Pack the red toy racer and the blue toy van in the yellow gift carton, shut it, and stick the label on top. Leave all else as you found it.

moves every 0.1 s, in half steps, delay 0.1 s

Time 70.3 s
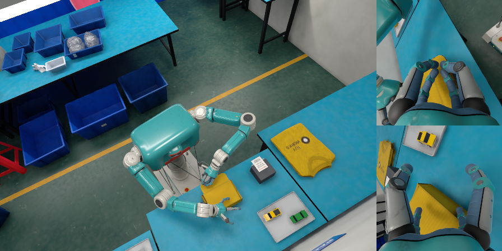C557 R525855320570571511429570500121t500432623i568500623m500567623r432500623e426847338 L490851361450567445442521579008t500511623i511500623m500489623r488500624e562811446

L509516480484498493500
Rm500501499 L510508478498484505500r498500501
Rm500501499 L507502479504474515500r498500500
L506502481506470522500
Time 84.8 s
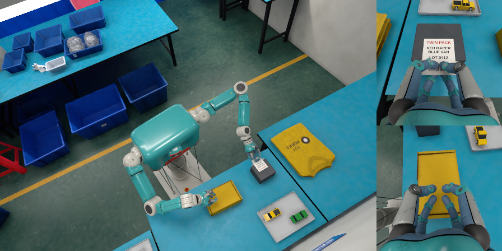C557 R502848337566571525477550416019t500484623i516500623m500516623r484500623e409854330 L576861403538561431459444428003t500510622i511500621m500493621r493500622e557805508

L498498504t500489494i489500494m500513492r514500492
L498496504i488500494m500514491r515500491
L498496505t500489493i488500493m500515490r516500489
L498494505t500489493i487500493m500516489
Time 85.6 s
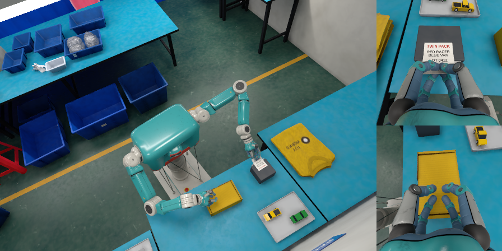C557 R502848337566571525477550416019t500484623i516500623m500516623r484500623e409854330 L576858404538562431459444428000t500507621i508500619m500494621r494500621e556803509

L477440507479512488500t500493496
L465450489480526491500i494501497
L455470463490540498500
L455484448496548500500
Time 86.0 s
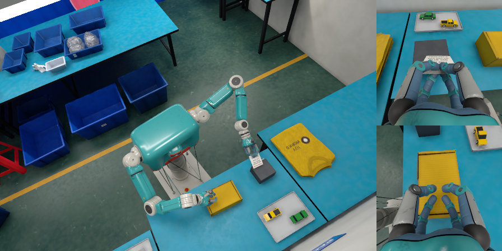C557 R502848338566571525477550416019t500484623i516500623m500516623r484500623e409854330 L569847403530551419447439442000t500507621i508500619m500494621r494500621e550794514

L459488449496544498500i493501496
L463490455498540499500i493501496
L464492458500538500500i493501496
L462492453498540499500i493501496
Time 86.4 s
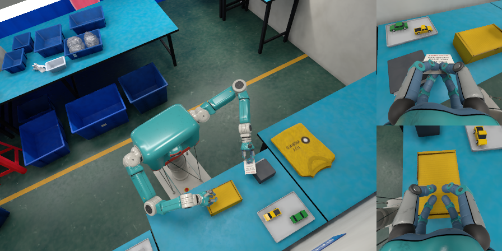C557 R502848338566571525477550416019t500484623i516500623m500516623r484500623e409854330 L560845391503549413431438462000t500507621i508500619m500494621r494500621e555801509

L455492448498544499500i493501496
L450490441498550499500i493501496
L443494431497556501500i493501496
L434496421497562501500i493501496
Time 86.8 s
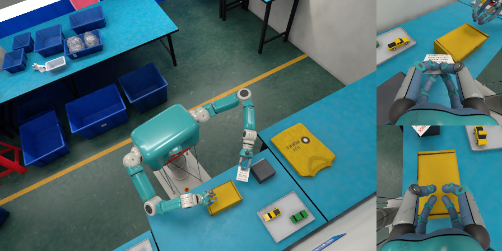C557 R502848337566571525477550416019t500484623i516500623m500516623r484500623e409854330 L550844379474549417422438488000t500507621i508500619m500494621r494500621e562813498

L430496417498562499500i493501496
L429498414498562499500i493502496e503560355
L431502415497560501500i493502496e487540346
L432504417497556501500i493502496
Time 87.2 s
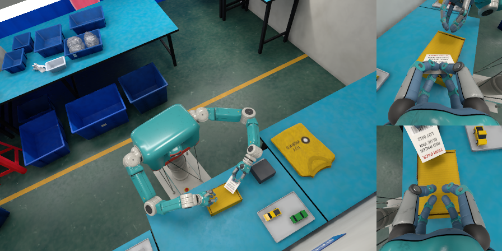C557 R502848337566571524477550416019t500484623i516500623m500516623r484500623e409854330 L534844361438548437426437525000t500507621i508500619m500494621r494500621e566830470

L436504426498550499500i493502496
L447504437498542499500i493502496
L467502461500526500500i493502496
L488500488500510500500i493502496
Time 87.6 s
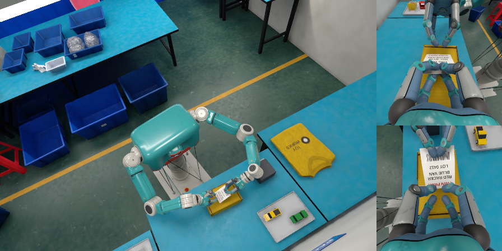C557 R502848337566571525477550416019t500484623i516500623m500516623r484500623e409854330 L521846346420547462440437550000t500507621i508500619m500494621r494500621e558833439

Lt499492495i493502496
Lt499492495i493502496
L500498500t499492495i493502496
Lt499492495i493502496
R505502504 L501508503t499492495i493502496
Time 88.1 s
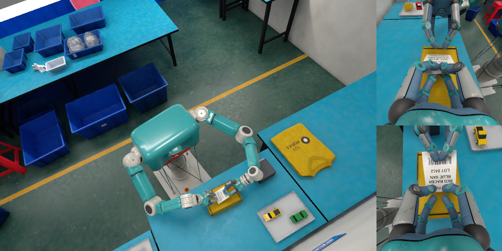C557 R502848337566571525477550416019t500484623i516500623m500516623r484500623e409854330 L521846345419547464441437551000t500507621i508500619m500494621r494500621e557833436

R517514510 L505532504t499492495i493503496
R527524514 L507548505t499492495i493503496
R525530513 L507542505t499492495i493503496
R517528510 L503528503t499492495i494503496
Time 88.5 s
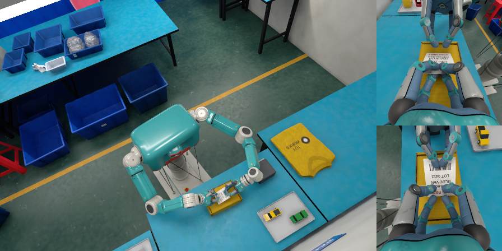C557 R505851339566571525477550416019t500484623i516500623m500516623r484500623e411855331 L522852346419547464441437551000t500507621i508500619m500494621r494500621e556836437

R512528507 L501518503t499492495i494503496
R508528506 L500510500t499492495i494503496
R505526504 Lt499492495i494503497
R503518503501500498500 L499498502t499492495i494503497
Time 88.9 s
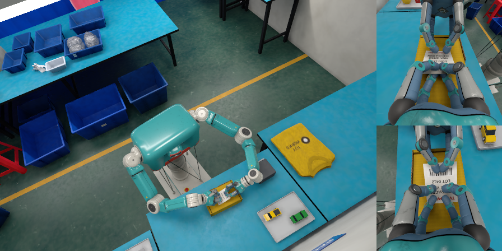C557 R509858340566571525477550416019t500484623i516500623m500516623r484500623e412858334 L522857346419547464441437551000t500507621i508500619m500494621r494500621e556839437

R501510503 Lt499492495i494503497
Lt499492495i493503496
Rm500503502 Lt499492495i494503497
Rm500504502 Lt499492495i494503497
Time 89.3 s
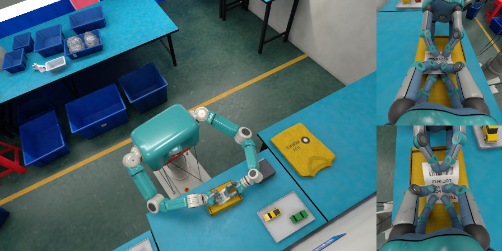C557 R509860341567570525478550416016t500484623i516500623m500514622r486500622e411860334 L522858346419547464441438551000t500507621i508500619m500494621r494500621e556839437

Rr497500501 Lt499492495i494503497
Rm500505503r497500502 Lt499492495i494503497
Rm500506503r496500502 L502496501t499492495i494503497
Lt499492495i494503497
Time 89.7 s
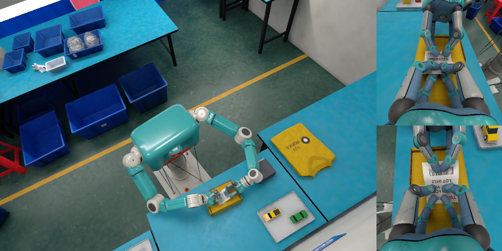C557 R509860341567570525478550416016t500484623i516500623m500513622r486500622e411860334 L522858346419547464441437551000t500507621i508500619m500494621r494500621e556839437

Rm500507503 Lt499491495i492504496m500514491r514500491
Rm500508503r495500502 Lt499490494i490504495m500516490r516500489
Lt499488493i488504493m500518488r518500487
Rm500509503r494500502 Lt499489493i489502493m500516489r517500488
R500506500m500509504r494500503 L500494500t500496497i496501497m500507496r507500496
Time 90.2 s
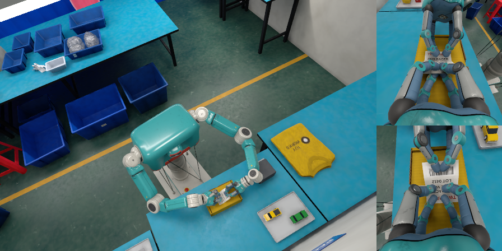C557 R509860341567570525478550416016t500484623i516500623m500513622r486500622e411860334 L522858346419547464441437551000t500507621i508500620m500494621r494500621e556839437

R500510500m500510504 L500492500t500501500i501500500m500499500r499500500
Rm500511504r493500503 L498488499t500502500i502500500m500498500r498500500
R500512500 L496488498t500503500i503500500m500497500r497500500
Rm500512504 L494486499t500504500i504500500m500497500r496500500
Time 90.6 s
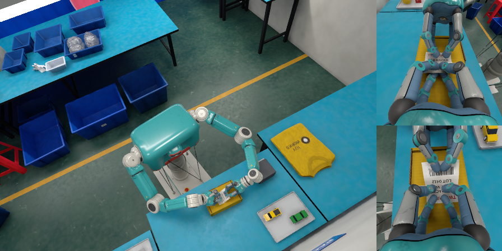C557 R509860341567570525478550416016t500484623i516500623m500513622r486500623e411860334 L522857346419547464441438551003t500508622i509500620m500492622r492500622e556839437

Rr492500503 L494486499t500512501i514500502m500487501r486500501
Rm500513505 L494484499t500512501i516500503m500486501r482500501
Rm500514505r491500503 L494482499t500510501i513500503m500487501r484500501
L497478497t500505501i505500502m500489502r493500501
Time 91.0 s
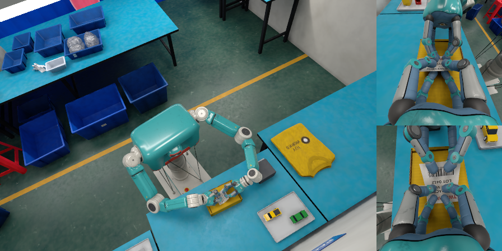C557 R509860341567570525478550416016t500484623i516500623m500514622r486500623e411860334 L521854345419547464441437551020t500518622i519500621m500484622r482500622e556838436

Rm500515505r490500503 L498476499i500500501m500495501
L500474500t500501500m500499500r501500500
Rm500516505 L502472501t500501500m500501500
Rr489500503 L504470502r501500500
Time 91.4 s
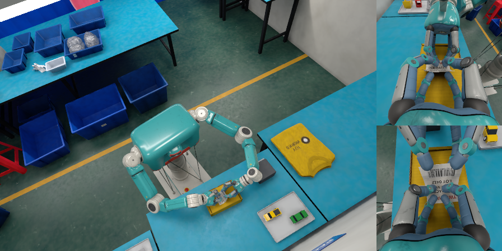C557 R509860341567570525478550416016t500484623i516500623m500514622r486500623e411860334 L520849345419547464441438551034t500523623i524500623m500475623r475500623e556835436

Rm500517505 L507468503
L511468505
R498510499m500518505r489500503 L516468509
R498502499r489500504 L532474523504492495500
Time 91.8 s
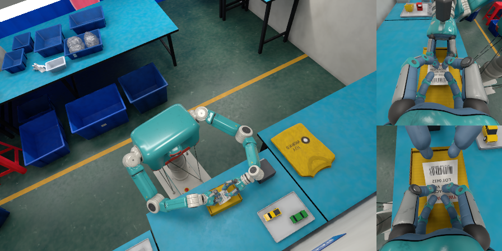C557 R509860341567570525478550416017t500484623i516500623m500514622r485500622e411860334 L522843346419547464441438551034t500524623i523500623m500476623r476500623e557832436

R496492498m500519505r489500504 L550480540507484490500
R498484499m500518505 L567482556507478488500
R502480501m500514504 L576480566510476487500
R511480505m500508502r504500499 L582478571511474485500e527458586
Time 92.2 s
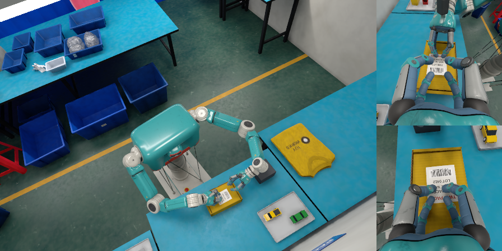C557 R509858341566570525478550416026t500484623i516500623m500523625r476500626e412859334 L532839353426553458432439542034t500524623i523500623m500476623r476500623e562828446

R517484510m500502500r508500497 L580480570512474483500
R520492513m500490497r509500497 L571480562509476484500
R519502511m500487496 L557484549507482488500
R511502505m500488496 L535490531505490493500
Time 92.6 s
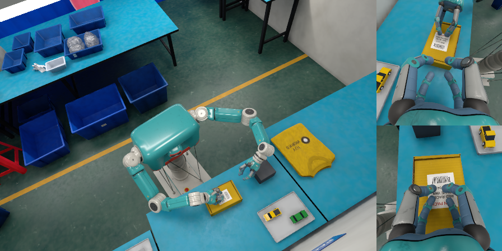C557 R512856342566571525478550416032t500484623i516500623m500529627r481500624e415856335 L550835368442564449419445523034t500524623i523500623m500476623r476500623e566819463

Rm500492498
hold
L498496499500500500500
R501498503t500497500i503500500m500502500r497500500
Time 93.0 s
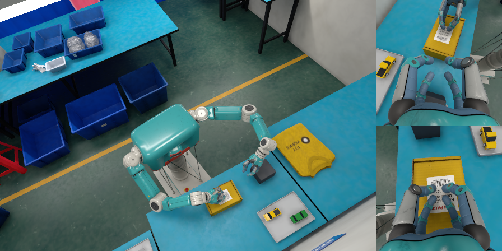C557 R514857343566571525478550416020t500484623i516500623m500517623r483500623e416856335 L555834371447567448417447518034t500524623i523500623m500476623r476500623e567817467

R513498501t500493500i508500500m500507500r493500500 L499498502
R529498500
R526502501 L499498502
R513508501
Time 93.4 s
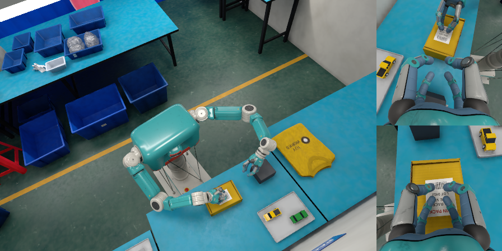C557 R517857343566571525478550417029t500478623i521500623m500521623r479500623e419855336 L555834371447567448417447518034t500524623i523500623m500476623r476500623e567817467

R503512503
R501516503
R501510503m500501500
Rr499500500
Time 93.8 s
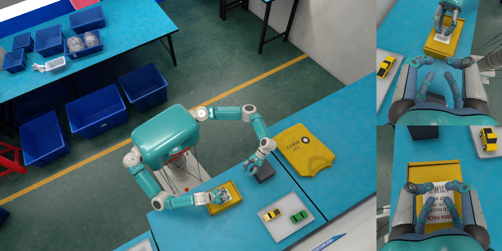C557 R519859343567570525478550416031t500477623i524500623m500521622r477500623e420855337 L555834371447567448417447518034t500524623i523500623m500476623r476500623e567817467

Rm500504501
Rm500505501
R501496503m500506502r497500501
R505484504
R519482511m500506502
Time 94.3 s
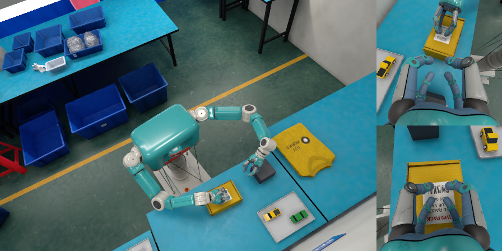C557 R519859343566571525478550416032t500477623i524500623m500522622r477500623e420855337 L555834371447567448417447518034t500524623i523500623m500476623r476500623e567817467

R535488520m500502500r499500500
R531506518m500499500r501500500
R516518509r501500500
R503516503m500498500
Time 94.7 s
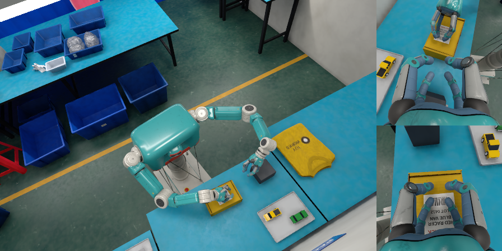C557 R526859346566571525478550416034t500477623i524500623m500524623r476500623e425852340 L555834372447567448417447518034t500524623i523500623m500476623r476500623e567817467

hold
hold
R499506502m500504501
R497496501m500505502r497500501
R494484499
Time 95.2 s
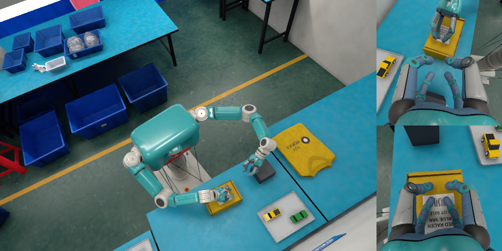C557 R526859346567570525478550416030t500477623i524500623m500520622r478500623e425853340 L555834371447567448417447518034t500524623i523500623m500476623r476500623e567817467

R476478490m500506502
R456482481m500502500r499500500
R445494476m500499499r500500499
R447502477r501500499
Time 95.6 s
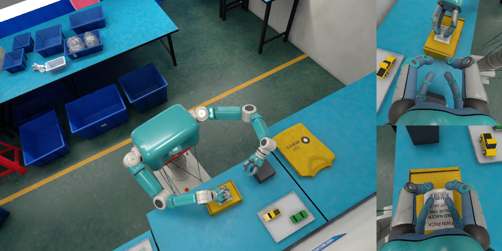C557 R521857344566571525478550416036t500477623i524500623m500526624r476500623e422853338 L555834371447567448417447518034t500524623i523500623m500476623r476500623e567817467

R462512483r501500500
R482520492m500499500
R495516498
hold
